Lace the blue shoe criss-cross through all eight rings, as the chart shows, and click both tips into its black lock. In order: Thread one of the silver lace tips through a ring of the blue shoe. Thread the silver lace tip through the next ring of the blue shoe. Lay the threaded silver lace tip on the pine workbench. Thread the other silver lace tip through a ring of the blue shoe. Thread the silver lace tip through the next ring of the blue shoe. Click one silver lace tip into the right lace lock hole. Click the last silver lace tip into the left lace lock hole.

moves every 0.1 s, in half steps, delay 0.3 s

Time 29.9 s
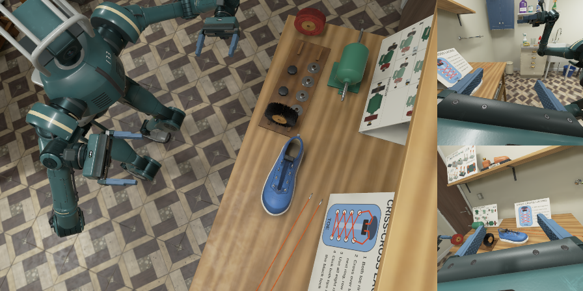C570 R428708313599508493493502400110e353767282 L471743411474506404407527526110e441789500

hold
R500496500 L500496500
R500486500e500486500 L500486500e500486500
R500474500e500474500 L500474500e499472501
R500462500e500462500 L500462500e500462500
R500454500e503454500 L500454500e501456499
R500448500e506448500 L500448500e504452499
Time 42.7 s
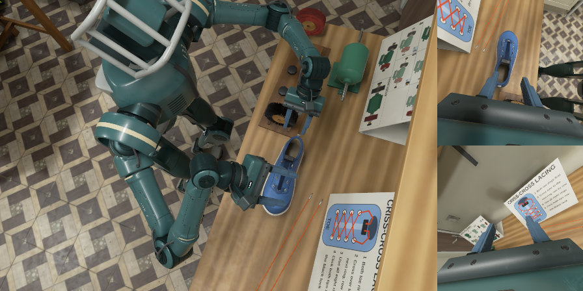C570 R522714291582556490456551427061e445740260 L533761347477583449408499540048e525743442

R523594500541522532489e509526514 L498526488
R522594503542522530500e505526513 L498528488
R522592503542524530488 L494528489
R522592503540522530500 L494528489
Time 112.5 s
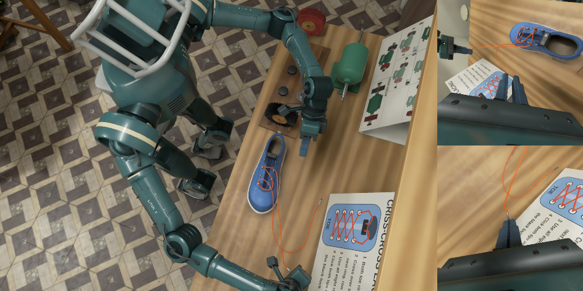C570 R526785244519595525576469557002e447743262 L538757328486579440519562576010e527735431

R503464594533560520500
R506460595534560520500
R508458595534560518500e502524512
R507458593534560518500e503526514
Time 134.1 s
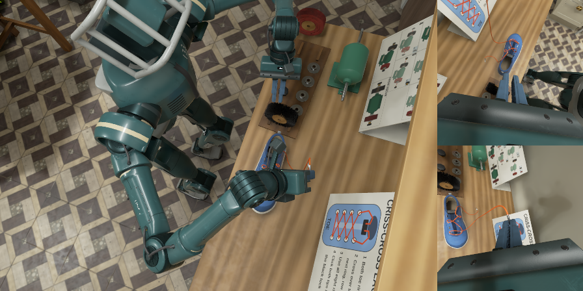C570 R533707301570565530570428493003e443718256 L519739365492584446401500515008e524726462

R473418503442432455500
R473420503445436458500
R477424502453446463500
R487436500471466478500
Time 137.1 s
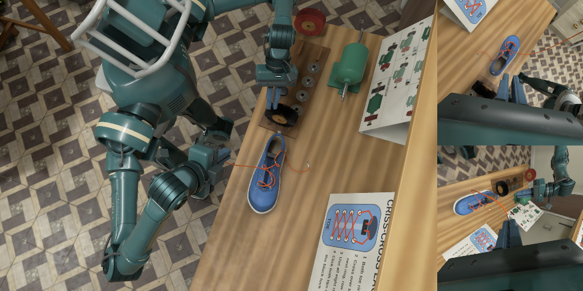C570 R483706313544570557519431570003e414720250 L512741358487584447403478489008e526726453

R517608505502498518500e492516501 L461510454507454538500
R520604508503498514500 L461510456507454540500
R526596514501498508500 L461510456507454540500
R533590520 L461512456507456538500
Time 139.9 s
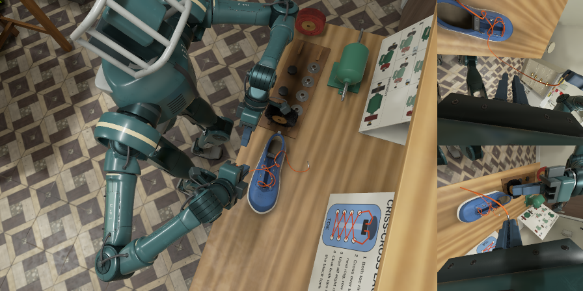C570 R495729310542571557520431570003e412725250 L496749336474578443482438423011e528731436

R539408484495504479500 L553522482517432555500
R542408486495504479500 L553522482517432555500e498510501
R542410486497504480500 L552520480517432554505
R548412485497504480500e553466511 L552520478517432554500e499504498
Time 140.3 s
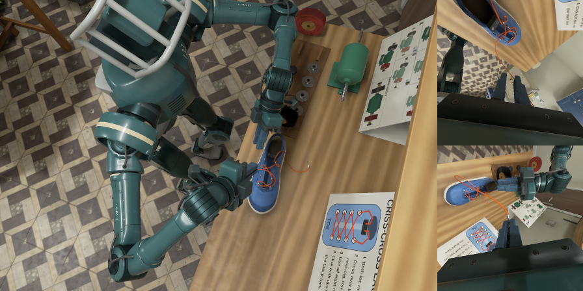C570 R503709306553566553512432572003e423722251 L507753333472574440543454423016e527735437

R555416487495504480500 L545520476517434554500e498510488
R559422488495504480500 L533520474514448542500
R556430489498504482500 L520520472509466526500
R533440493 L506520468505482513500
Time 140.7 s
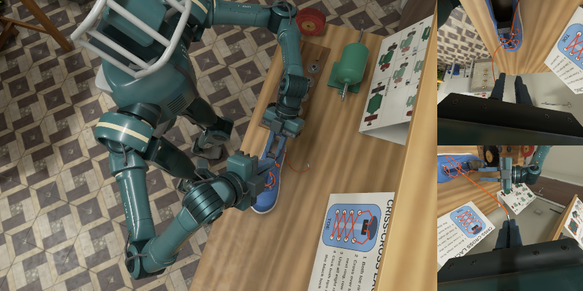C570 R513689303564559550504433574003e436715253 L518757328473571435588490453021e527737436

R513450495 L496520465
R503452497 L491518463
R501454496 L489516463
R499464498 L489514470
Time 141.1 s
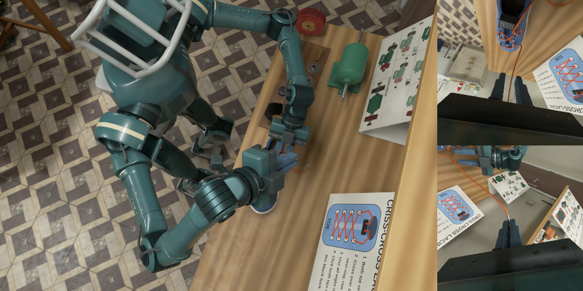C570 R521676301569554548500434575003e445708257 L520761321474571434595505468021e526739430

R500474500 L491510480
R500486500 L496504489
R500496500
L500500500
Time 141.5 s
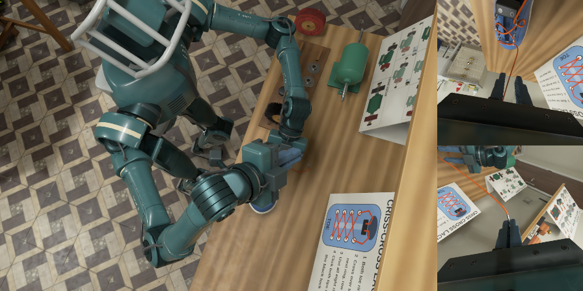C570 R521668301569554548500434575003e448703260 L518764314475571434595504468021e525740424

hold
hold
hold
hold
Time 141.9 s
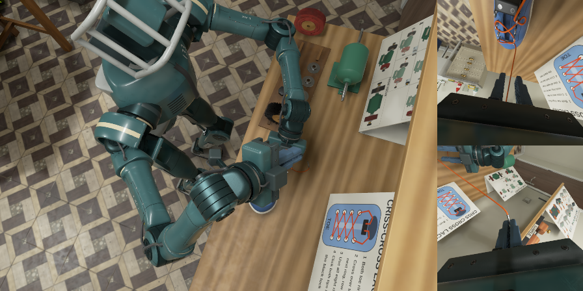C570 R521667301569554548500434575003e448702260 L518765314475571434595504468021e525740424

hold
hold
hold
hold
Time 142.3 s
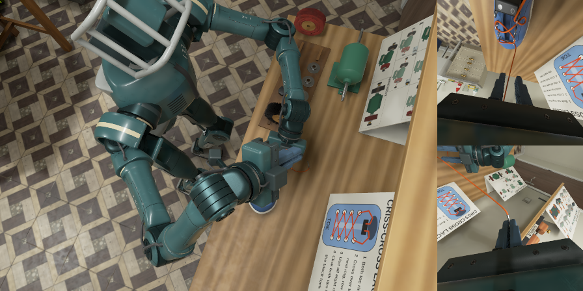C570 R521667301569554548500434575003e448702260 L518765314475571434595504468021e525740424

hold
hold
hold
hold
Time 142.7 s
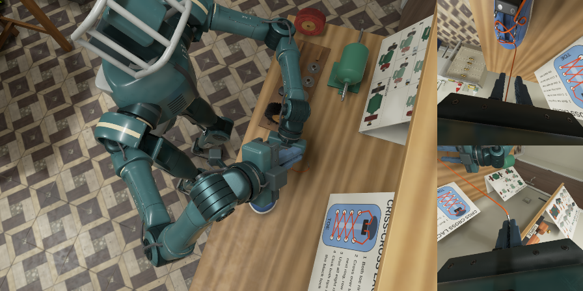C570 R521667301569554548500434575003e448702260 L518765314475571434595504468021e525740424

hold
hold
hold
hold
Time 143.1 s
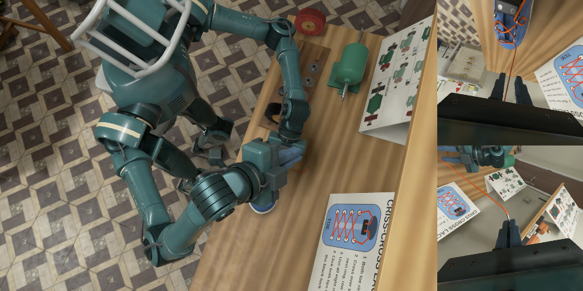C570 R521667301569554548500434575003e448702260 L518765314475571434595504468021e525740424

hold
hold
hold
hold
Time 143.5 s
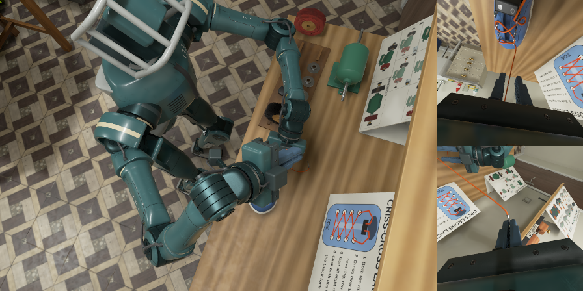C570 R521667301569554548500434575003e448702260 L518765314475571434595504468021e525740424

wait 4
L495500487498500501497
L491502474
L486502467500502500494
L489502470
L494502483
L498500494499500498486
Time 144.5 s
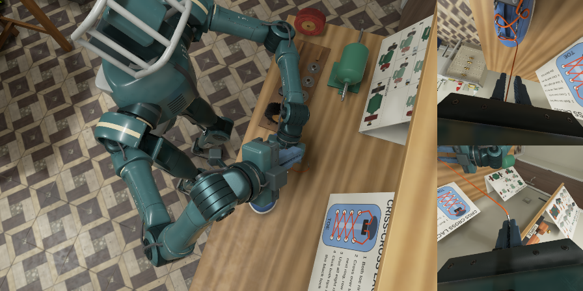C570 R521667301569554548500434575003e448702260 L516765309474570434594504467014e524740419

hold
hold
hold
R496502501 L499500503497500499500
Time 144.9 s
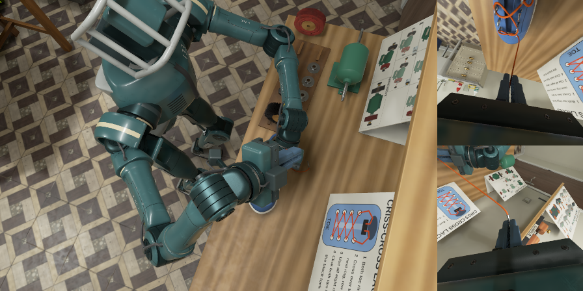C570 R521667301569554548500434575003e448702260 L515765307474570434594504467002e523740417

R481516507501500502500 L490504508488506491500
R462534511500500506500 L479508514476512481500
R438554517501498510500 L465510521462520469500
R421570523502496512500 L453512529451528462500
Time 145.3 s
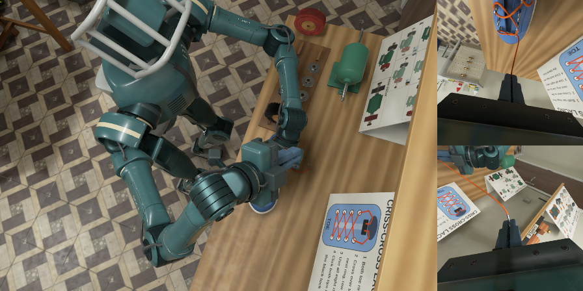C570 R520669301569554548501433575003e447703259 L514765308475569432594500466002e524741419

R419578524503496514500 L449516530449532456500
R427582521503496514500 L449522529453536455500
R443580518503496516500 L452530527470548451500
R457576515503496516500e436526486 L458538525485556446500
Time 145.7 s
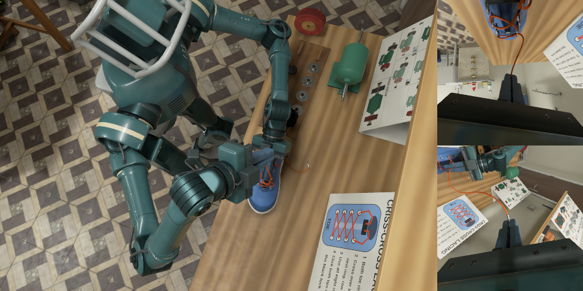C570 R504683306564559550505433574003e435712253 L505768313478550416581461456002e521752434

R464578513503496516500 L463544521492560441500
R466580512503498514500 L467550520496560440500
R468578511503498514500 L472552518505552441500
R470576511503496514500 L480554515511540441500
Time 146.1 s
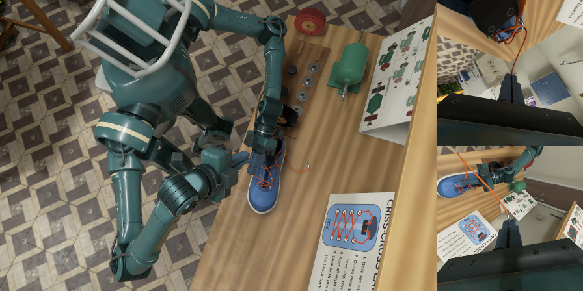C570 R494700309556564553510431572003e420719250 L496776319464548420537429441002e520754438

R470578511503496514500 L487558511515534440500
R470574511503498514500 L492556507516530442500
R475560507501498510500 L496546506513524451500
R482542504501498508500 L498532505509516465500
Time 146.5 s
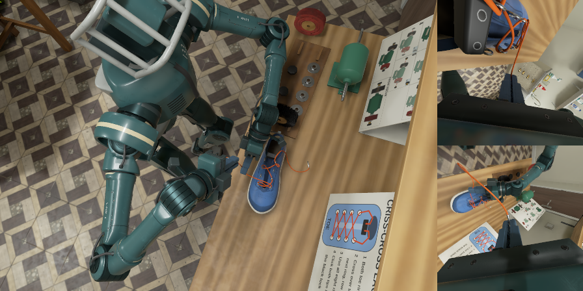C570 R487717312548568555516431571003e405721250 L491788322466569436482429432002e522749431

R491522503 L499516503504508482500
L498506501502502495510
hold
hold
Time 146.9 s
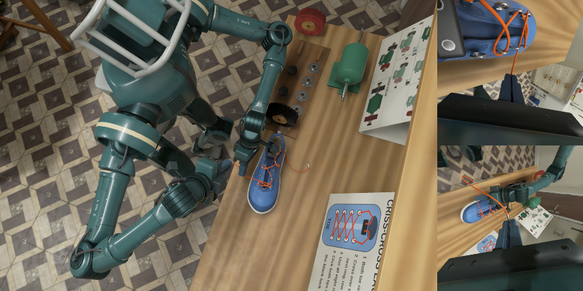C570 R483727313543570556519432570003e397719252 L490796323479581445455442432002e523746425

hold
L501498502
L502490506
L504480511
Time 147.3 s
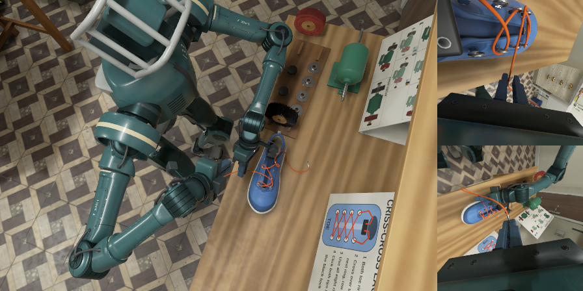C570 R483727313543570556519432570003e397719252 L490796323479581446455443431012e523746424

L508470518
R502504499 L510460522
R505514502501500502500 L507446521499498504500
R511530507502500506500 L503436516500496506500e512464517
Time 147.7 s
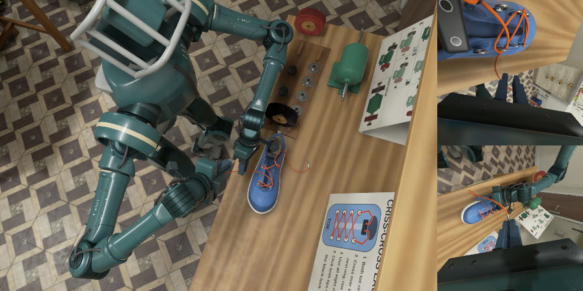C570 R483727313543570556519432570003e397719252 L491792325479581446456443431012e524744427

R522558514501498510500 L500428511501494508500
R530580519503498514500 L498422507503494508500
R533588522503498516500 L500422506503494508500
R531588521503498516500e549538500 L500422506501494510500
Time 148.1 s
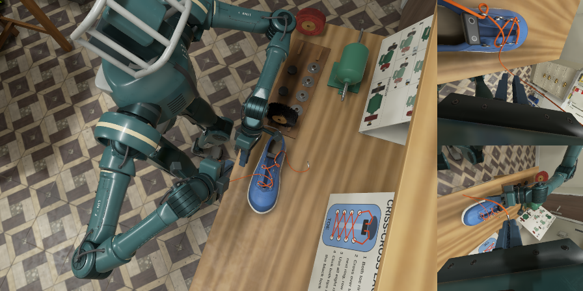C570 R485734315540572557522432570003e401722251 L492778329477580445460441430012e526737431

R528584520503498514500 L498420505501494510500
R526576519502498512500 L497426503501494508500
R517554513 L494452496500496506500
R509532507501500502500 L494482489500496506500
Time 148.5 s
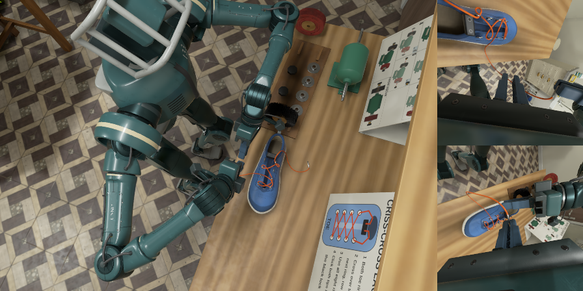C570 R492753320530574560528433568003e411731251 L491761331475580445467439427012e528729431

R503520503 L493502486
R501514502 L491514486500500500500
R501506502 L495512491
hold
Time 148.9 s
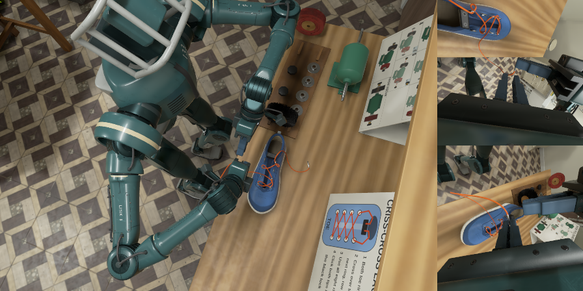C570 R494762322527574561530433568003e415735252 L490755329473579444472438427012e528726429

hold
R500500500
hold
hold
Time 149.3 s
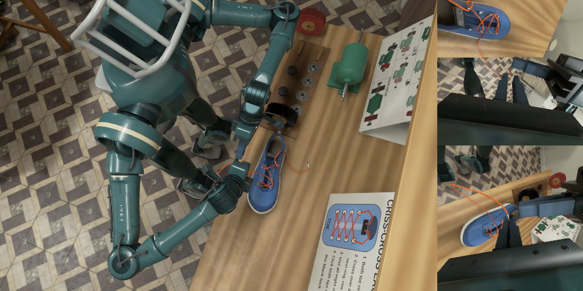C570 R495763322527574561530433568003e415735252 L489756328473579445471439427012e528727428

hold
hold
hold
hold
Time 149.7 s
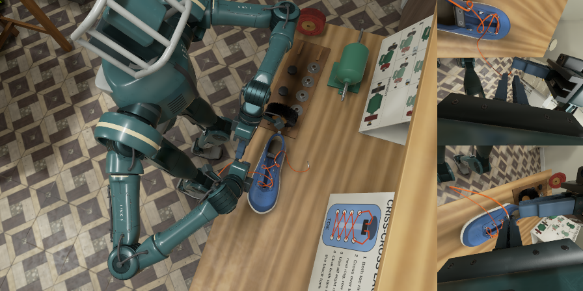C570 R494763322527574561530433568003e415735252 L489756328473579445471439427012e528727428

hold
hold
hold
hold
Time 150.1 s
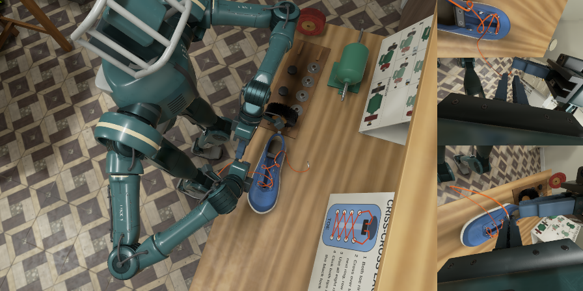C570 R494763322527574561530433568003e415735252 L489756328473579445471439427012e528727428

hold
hold
hold
hold
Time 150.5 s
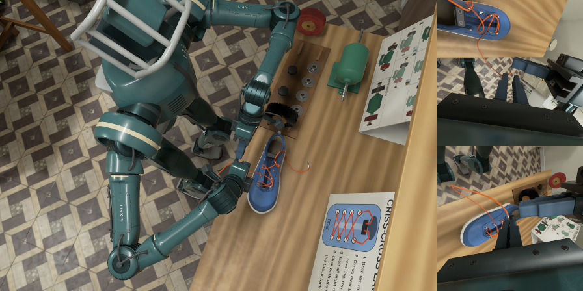C570 R494763322527574561530433568003e415735252 L489756328473579445471439427012e528727428

L498514488501498502500
L496528476501498504500
L494528477
L495516487
L496508495
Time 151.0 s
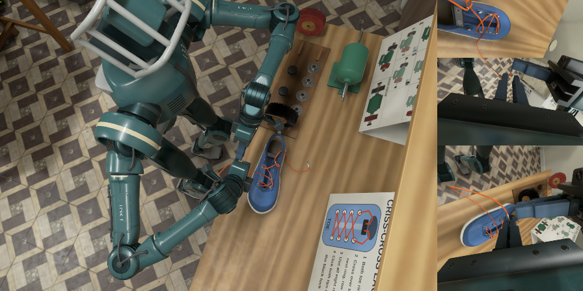C570 R494763322527574561530433568003e415735252 L489759325473579445473439426012e527729426

hold
hold
L500500500500500500488
hold
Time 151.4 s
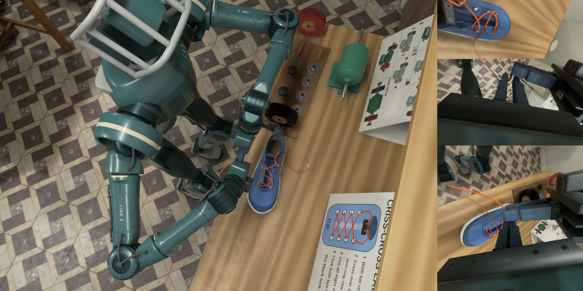C570 R494763322527574561530433568003e415735252 L488762324472579445473439426012e527730424

hold
hold
R500500500500500500510
R500500500500500500506
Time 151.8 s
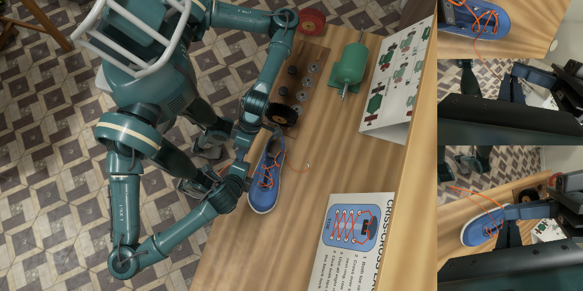C570 R495763322527574561530433568003e415735252 L488762324472579445473438426003e527730424

hold
hold
R499498498
R495490493
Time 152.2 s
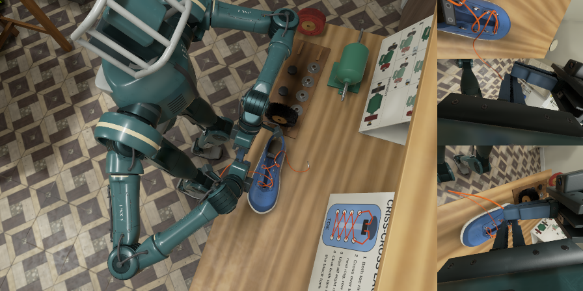C570 R495763322527574561530433568008e415735252 L488762324472579445473439426003e527730424

R495486487 L502504499
R506502481496500495500 L504524501499500490500
R522524478492500488500 L509548501495502480500
R537548479488500483500 L511566502493504475500
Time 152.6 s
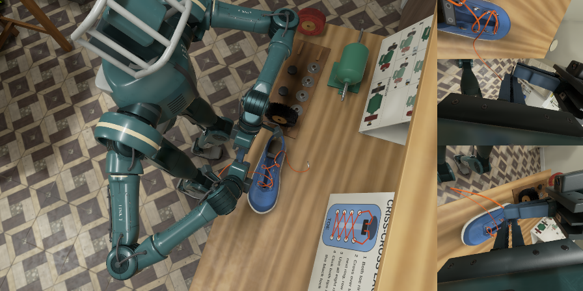C570 R494761321528574561530433568008e414734252 L488762323472579445473438426003e527730424

R547566482487500481500 L514576504492504471500e496522508
R544570487490502482500 L515576501493504475500e496524506
R533564493491502486500 L519568500495502480500e495524504
R522556501 L519558500498500488500
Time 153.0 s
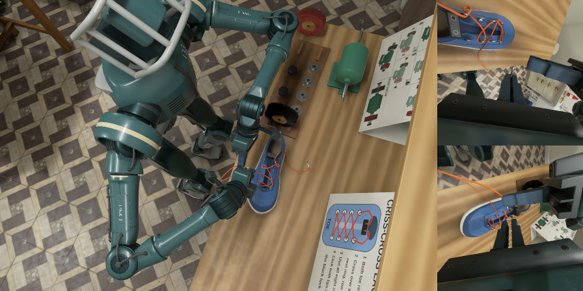C570 R501771316536575555522436573008e414737252 L491775324486580442460441429003e526734426

R513548506 L519548500
R506538506 L517536500
R504528505 L513524500
L506514500
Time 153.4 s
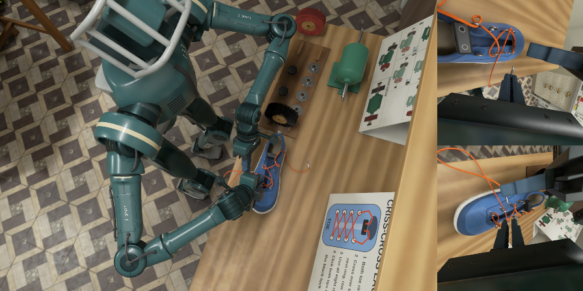C570 R506783316541575552519437575008e416743254 L495789324493580440454444431003e525739426

R500504500
hold
R500500500
hold
